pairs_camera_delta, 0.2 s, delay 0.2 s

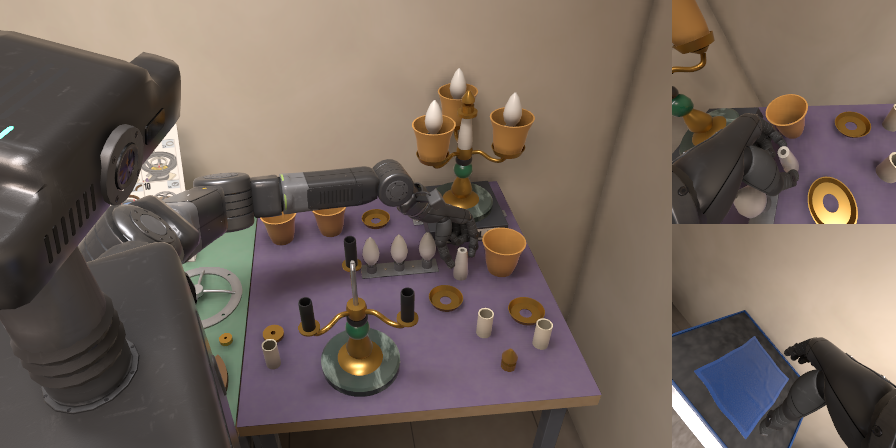R 331 280 91, 8 78 63, 93 -29 24, 96, tips 15 -12 123, 21 106 124, 4 106 125, -13 107 122, -28 104 102. L 249 65 1101, 27 91 32, -85 38 -37, 23, tips 15 -21 124, 15 -73 125, 6 -43 74, -10 -40 66, -21 -39 60. Base. Camera 811, -8 -78 -62

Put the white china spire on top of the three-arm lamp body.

R: position x=+0 y=+0 z=+0 rotation rx=+0.0 ry=+0.0 rz=+0.0 | L: position x=+0 y=+0 z=+0 grip=-18 thumb thumb_x=+0 thumb_y=-12 thumb_z=+0 index index_x=+0 index_y=+13 index_z=+0 middle middle_x=+0 middle_y=+0 middle_z=+1 ring ring_x=+0 ring_y=+0 ring_z=+0 little little_x=+0 little_y=+0 little_z=+0 | base forward=+0 left=+0 turn_left=+0.0
